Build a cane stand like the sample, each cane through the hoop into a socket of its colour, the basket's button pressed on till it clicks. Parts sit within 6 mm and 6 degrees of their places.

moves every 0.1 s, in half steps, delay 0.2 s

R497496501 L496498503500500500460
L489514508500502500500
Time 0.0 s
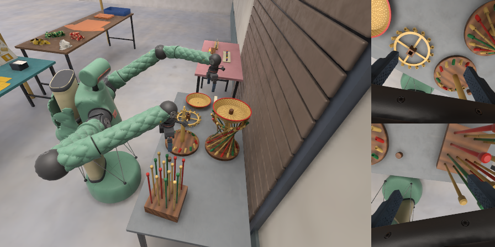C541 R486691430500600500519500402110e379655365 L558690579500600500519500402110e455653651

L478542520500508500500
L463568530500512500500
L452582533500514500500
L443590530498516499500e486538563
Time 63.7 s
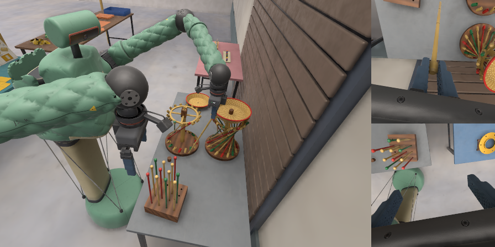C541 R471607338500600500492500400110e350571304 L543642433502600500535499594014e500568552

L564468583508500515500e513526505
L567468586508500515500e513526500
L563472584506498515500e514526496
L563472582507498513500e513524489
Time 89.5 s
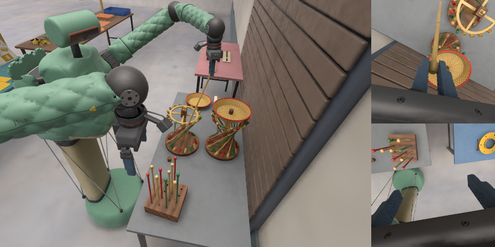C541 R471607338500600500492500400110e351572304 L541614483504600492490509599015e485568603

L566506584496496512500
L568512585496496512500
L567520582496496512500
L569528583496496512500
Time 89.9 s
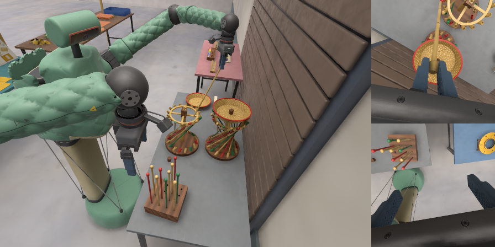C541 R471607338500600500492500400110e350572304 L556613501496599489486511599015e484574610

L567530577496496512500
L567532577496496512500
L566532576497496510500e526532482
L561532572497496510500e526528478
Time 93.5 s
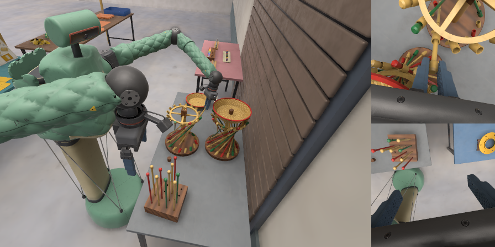C541 R471607338500600500492500400110e350572304 L544697518481596480476516596015e484614630

hold
hold
hold
hold
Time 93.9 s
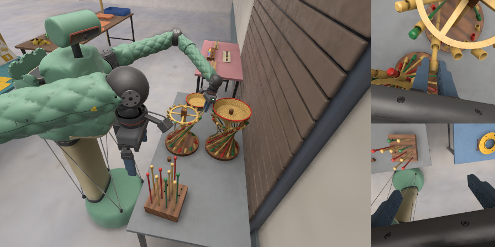C541 R471607338500600500492500400110e350572304 L543701517478596480477514596015e485616629

L494506499
L488514496
L482520495
L481522494
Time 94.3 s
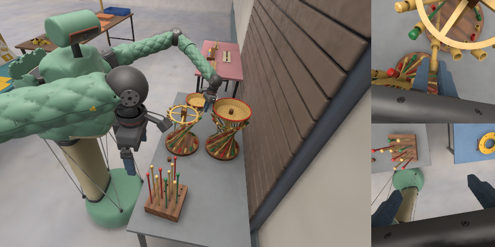C541 R471607338500600500492500400110e350572304 L543701516478596480477514596015e486616629

L482522495
L486516497500500500513
L491508500
hold
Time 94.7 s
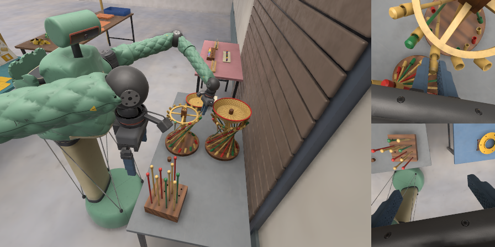C541 R471607338500600500492500400110e350572304 L539706515478596480477514596015e486618629

hold
L498492504
L497470505
L493446508
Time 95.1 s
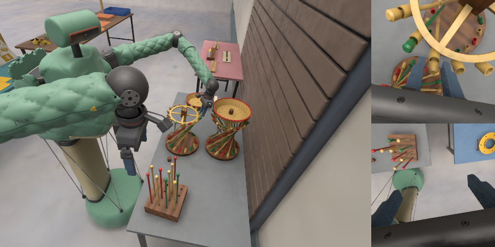C541 R471607338500600500492500400110e350572304 L539708515478596481477514596028e486619628

L491436504
L489440494501498498500e502472492
L485456465506494494500e518468471
L479474434509488491500e535468448
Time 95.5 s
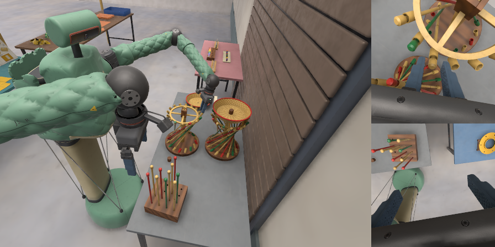C541 R471607338500600500492500400110e350572304 L538699515478596480477514596028e484615630

L473486411510484490500e547470430
L470488400510482490500e551466418
L468488396511482488500
L467486400511484488500
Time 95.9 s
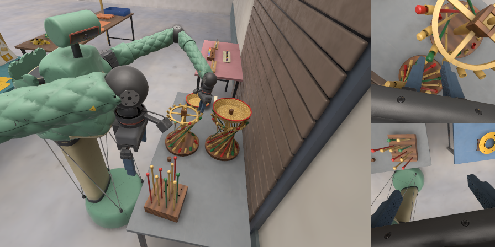C541 R471607338500600500492500400110e350572304 L534692503485598484470510595028e489607622

L464484399511482488500
L465486401511482488500e544460385
L463486400511482488500e540458376
L463486400511482488500e536462371
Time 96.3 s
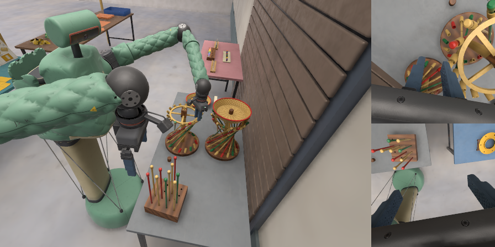C541 R471607338500600500492500400110e350572304 L527690480495600492458505591028e499599602

L460486401511482488500e530466369
L459486403511484488500e523468365
L458486402511484488500e515470358
L455486403511482488500
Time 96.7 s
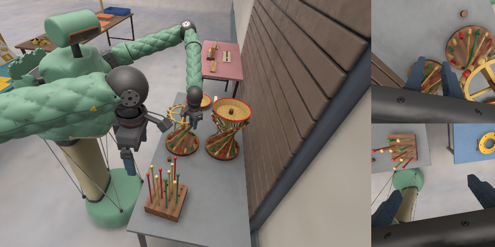C541 R471607338500600500492500400110e350571304 L519688458505600501446502584028e505589576

L454486405511482488500
L456484405511482488500
L454484405511482488500
L453486406511482488500
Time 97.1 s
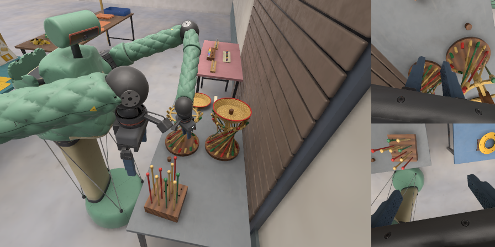C541 R471607338500600500492500400110e351571304 L510685436513598511436500577028e506581547

L457498415511484488500
L464512428509488491500
L475526454506492494500
L489530483
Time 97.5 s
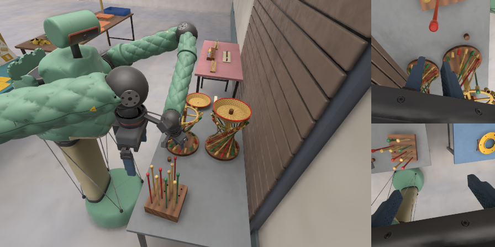C541 R471607338500600500492500400110e351571304 L500684416520595522426500568028e502577518

L496518498
hold
hold
hold
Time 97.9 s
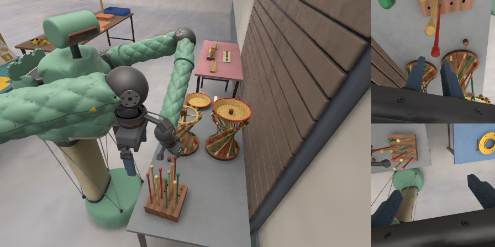C541 R471607338500600500492500400110e351570305 L497689409522594525424500565028e500580508

hold
hold
L498520504
L497542505e504528475
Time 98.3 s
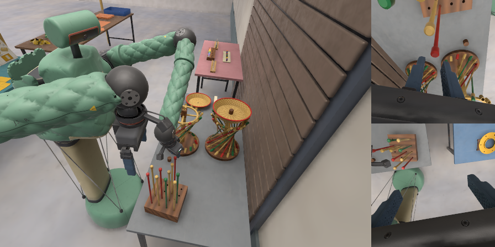C541 R471607338500600500492500400110e351571304 L497689409522594525424500565028e500580508

L497544505e504530472
L498534504501498498500e503528477
L496518503
L495502502500500500500
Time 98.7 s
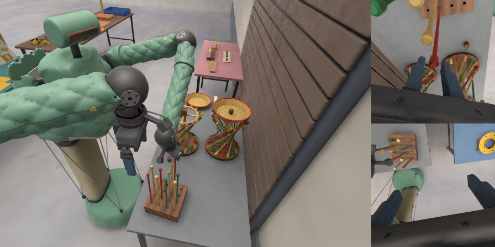C541 R471607338500600500492500400110e351571304 L497696409522594525424500565028e501583506

L496496503
L498496504500500500480
hold
hold
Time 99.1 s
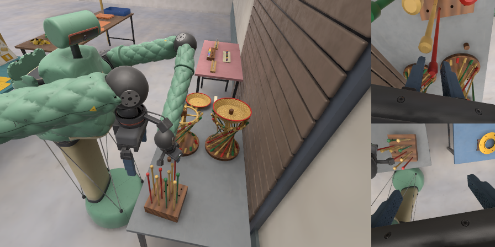C541 R471607338500600500492500400110e351571304 L497699409522594526424500564028e501584505

hold
L497492501
L497468501
L498440504
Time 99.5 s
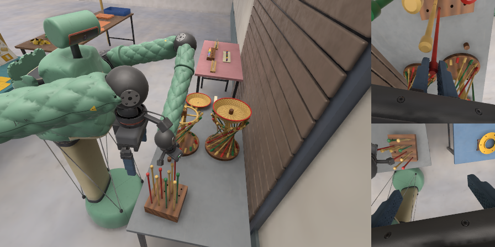C541 R471607338500600500492500400110e351571304 L497699409522594526423500564014e501584505

L498414504
L501404507
L511410522497502501500
L522426539495504502500
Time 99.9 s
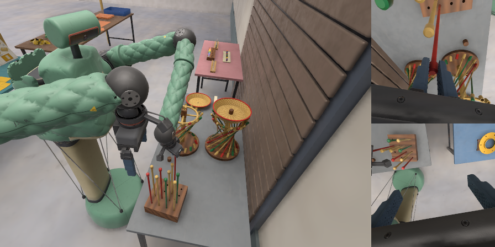C541 R471607338500600500492500400110e351571304 L497688409522594526424500565014e500578508

L537436561494504503500
L545442577493506505500
L548444583493506505500
L547442585493506505500
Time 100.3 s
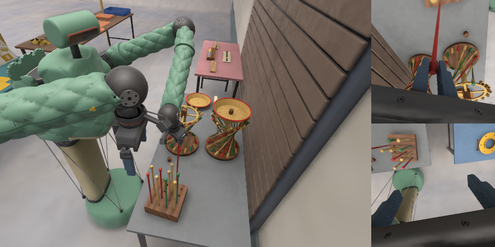C541 R471607338500600500492500400110e351571304 L502671417521595522425501566014e499570522

L548442583493506505500
L548442583493506505500
L547444582494506503500e493500592
L547442582494506503500e488500589
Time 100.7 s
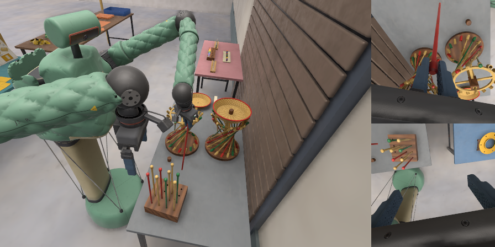C541 R471607338500600500492500400110e351571304 L513659434518597515428502570014e500568547

L548440583491506504500e488506589
L548444583491506504500
L550442584493506505500
L548444583493506505500
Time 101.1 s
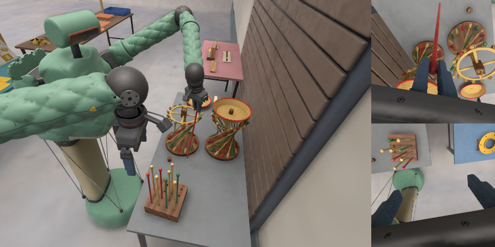C541 R471607338500600500492500400110e351571304 L524647451515598509432504573014e497567570

L547442582493506505500
L547442585494506503500
L547444582492506502500
L546446584491506504500e482516554
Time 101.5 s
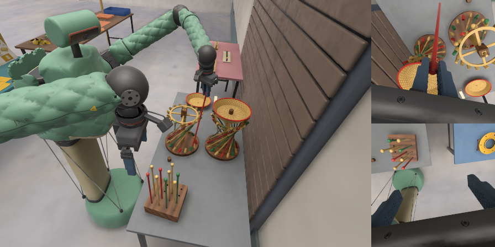C541 R471607338500600500492500400110e351571304 L535635469511599502435506576014e492570589

L549448590493508505500e480518553
L546454591493508505500e482522550
L546460595491506504500e484528550
L544468599490506506500e485530549
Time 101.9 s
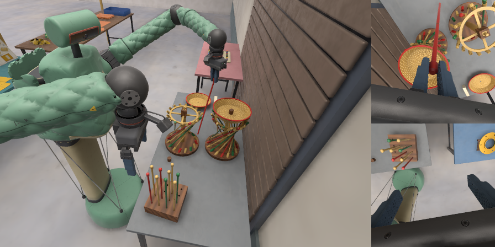C541 R471607338500600500492500400110e350572304 L546624487508600496439508579014e487573604

L542476603490508506500e486532547
L539484601491508504500e489536542
L536492601491508504500e488536539
L535500603490508506500e489538537
